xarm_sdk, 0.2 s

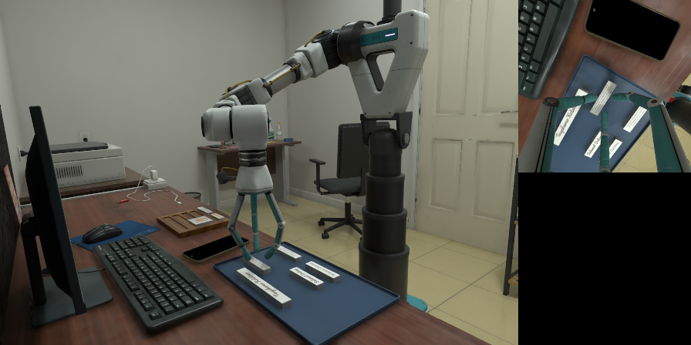R 557 -14 38, 0 0 -100, -99 13 0, 34, tips 0 -24 200, 20 12 199, -20 12 199. Base. Camera 1016 524 355, -65 -74 -18, -74 67 -5
arm.set_servo_cartesian([557.0, -14.2, 38.0, 179.9, -0.1, -97.5])
arm.set_gripper_position(167)
arm.move_thumb(0.0, -23.7, 199.5)
arm.move_index(20.5, 11.9, 199.2)
arm.move_middle(-20.3, 11.9, 199.5)
base.move(0.0, 0.0, 0.0)

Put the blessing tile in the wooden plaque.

arm.set_servo_cartesian([557.3, -13.8, 24.8, 179.9, -0.1, -97.5])
arm.set_gripper_position(181)
arm.move_thumb(0.0, -24.5, 199.5)
arm.move_index(22.1, 12.7, 200.0)
arm.move_middle(-21.8, 12.6, 199.5)
base.move(0.0, -0.1, 0.0)
